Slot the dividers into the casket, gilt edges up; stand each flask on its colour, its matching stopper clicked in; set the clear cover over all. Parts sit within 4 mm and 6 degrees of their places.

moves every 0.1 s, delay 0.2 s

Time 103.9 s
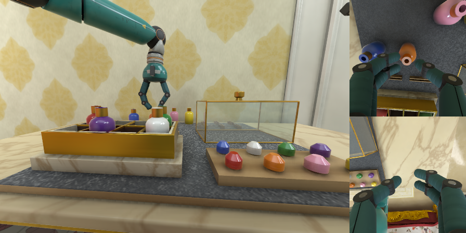C509 R601475308500600500600500492021t500481645i512519646m488519647e631442244 L479507358495600500600505493023t500520646i512480647m488480647e429444305 E505508

Lt500494500i500506500m500506500
Lt500495500i500506500m500506500
Lt500498499i500501499m500501499
Lt500494497i500503498m500504498
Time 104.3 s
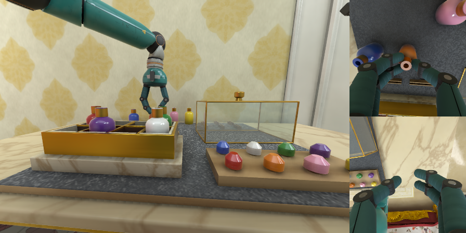C509 R601475308500600500600500492021t500481645i512519646m488519647e631442244 L479510358496600500600504493011t500514646i512486647m488487647e429445306 E505508

Lt500489494i500507496m500508496
Lt500487494i500509496m500510496
Lm500510496
L500498500
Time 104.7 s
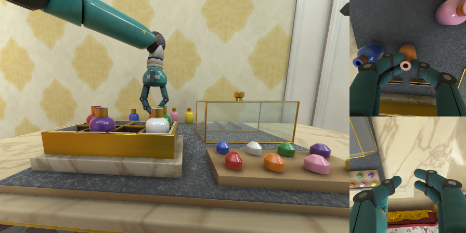C509 R601475308500600500600500492021t500481645i512519646m488519647e631442244 L479510358496600500600504493008t500512645i512487646m488487647e429445306 E505508

L500494500m500510496
L500489499
L500484496
L499481491
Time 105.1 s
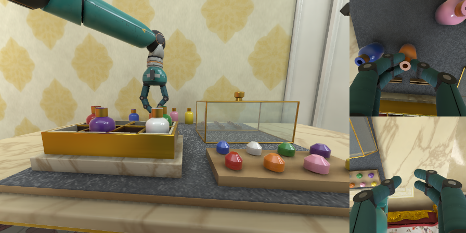C509 R601475308500600500600500492021t500481645i512519646m488519647e631442243 L479508358496600500600504493007t500512645i512487646m488488646e429445306 E505508

L496479480
L493479468
L491480460
L490482456
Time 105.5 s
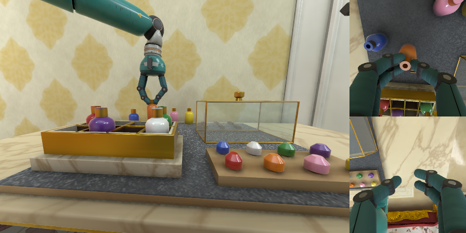C509 R601475308500600500600500492021t500481645i512519646m488519647e631442243 L478500351496600500600504493007t500512645i512487646m488488646e425440303 E505508

L490484454e473485482
L490486452e474486481
L490489452e477489482
L490493453e479492483
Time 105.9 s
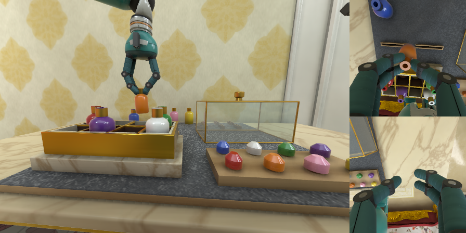C509 R601475308500600500600500492021t500481645i512519646m488519647e631442244 L474492332496600501600504493007t500512645i512487646m488488646e413433296 E505508

L491498458e482495486
L493503466e486498490
L496507479
L498508490
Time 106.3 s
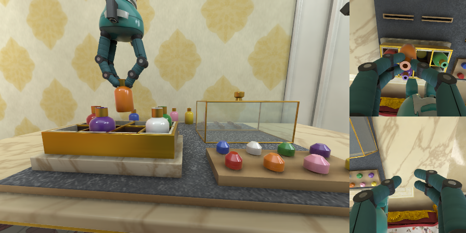C509 R601475308500600500600500492021t500481645i512519646m488519647e631442244 L470490312496600501600504493007t500512645i512487646m488488646e403430288 E505508

L500505497
L500502499
hold
hold
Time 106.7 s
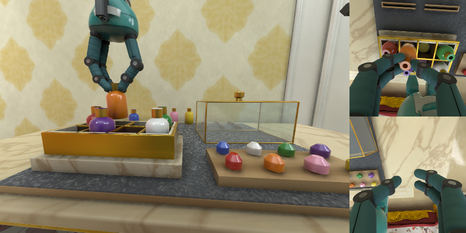C509 R601475308500600500600500492021t500481645i512519646m488519647e631442243 L469493308496600500600504493007t500512645i512487646m488488646e400430287 E505508

L501503501499500503500
L502508501498500505500
L502514500498500503500
L501517500i500508497m500511495
L500518500
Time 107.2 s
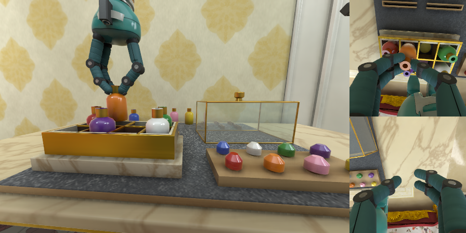C509 R601475308501600500600500492021t500481645i512519646m488519647e631442244 L470494308493600499600507493007t500512645i512487646m488488646e403431289 E505508

L500517500
L500513500
L500508500
L500504500
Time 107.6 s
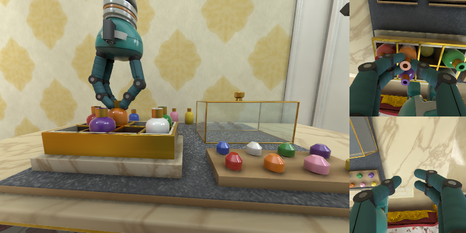C509 R601475308501600500600500492021t500481645i512519646m488519647e631442243 L470503308492600498599508493007t500512645i512488646m488488646e403434291 E505508

hold
hold
L500500500t500495498i500504499m500505498
Lt500499500i500501500m500501500
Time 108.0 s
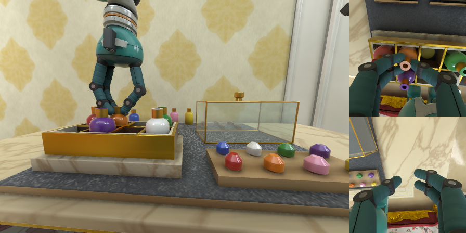C509 R601475308500600500600500492021t500481645i512519646m488519647e631442244 L470505308492600498599508493007t500512645i512487646m488488646e403435292 E505508

Lt500502500i500498500m500499500
Lt500503500i500497500m500498500
L500499500t500504500i500496500m500497500
L500498500t500509500i500492500m500492500
L500494500t500511500i500489500m500489500e501494497
L500489500i500492500
L500484501m500495500
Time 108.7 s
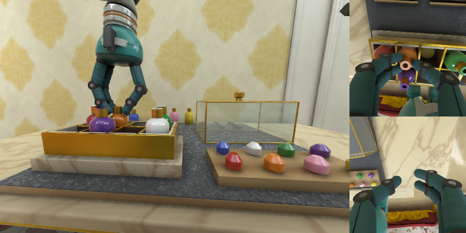C509 R601475308500600500600500492021t500481645i512519646m488519647e631442243 L470504308492600498599508493017t500517645i512482646m488483647e403434291 E505508

L499483505500501500500
L497486514500504500500
L495491525500508500500
L493496537501511500500
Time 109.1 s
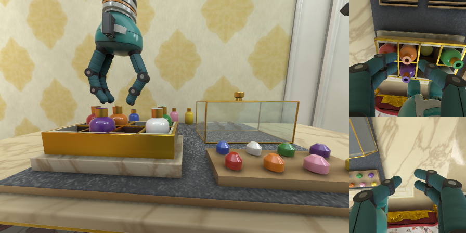C509 R601475308500600500600500492021t500481645i512519646m488519647e631442244 L470498309492600498599508493034t500526645i512475646m488475647e403432290 E505508

L492499545501513500500e505507507
L491502549501515499500e507507508
L490503549501515499500
L490505549501515500500
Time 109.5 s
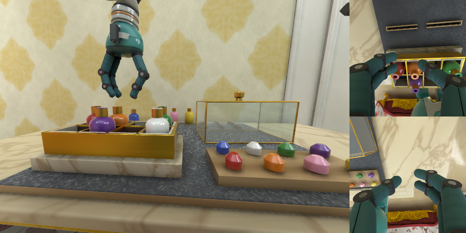C509 R601475308501600500600500492021t500481645i512519646m488519647e631442244 L467496324492600500597508477034t500526645i512475646m488475647e404434292 E505508

L491506548501514500500
L492506544501513499500
L493505538502512499500
L494504527502509499500
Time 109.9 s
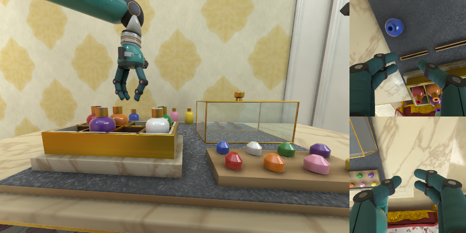C509 R601475308501600500600499492021t500481645i512519646m488519647e631442244 L462498346493600501590507456034t500526645i512475646m488475647e409439297 E505508

L497502516501505500500
L499501508
hold
hold
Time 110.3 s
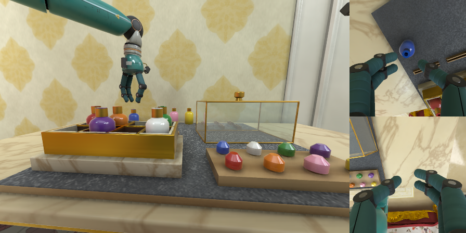C509 R601475308501600500600499492021t500481645i512519646m488519647e631442244 L460499358494600503583506445034t500526645i512475646m488475647e414443300 E505508

hold
L499510499t500496500i500504500m500505500e498500499
L499520499
L500522500500501499500t500496500i500504500m500505500
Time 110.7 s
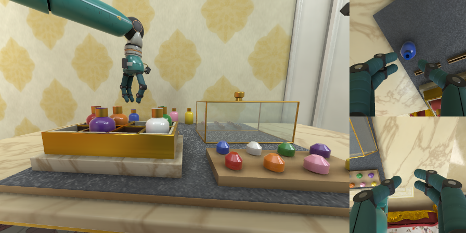C509 R601475308500600500600500492021t500481645i512519646m488519647e631442244 L460500359494600504583507445034t500526645i512475646m488475647e414443301 E505508

L500519500t500496500i500504500m500505500
L500513500t500496500i500504500m500505500
L500507500t500496500i500504500m500505500
Lt500496500i500504500m500505500
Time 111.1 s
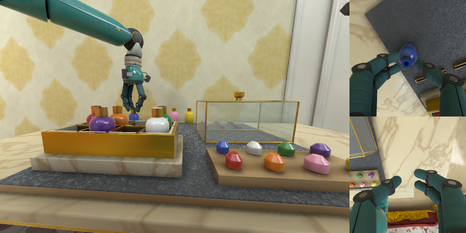C509 R601475308500600500600500492021t500481645i512519646m488519647e631442244 L459509358495600504582506444023t500521645i512480646m488481647e413445301 E505508

Lt500496500i500504500m500505500
Lt500496500i500504500m500505500
Lt500496501i500504501m500505500
Lt500501500i500504500m500500499
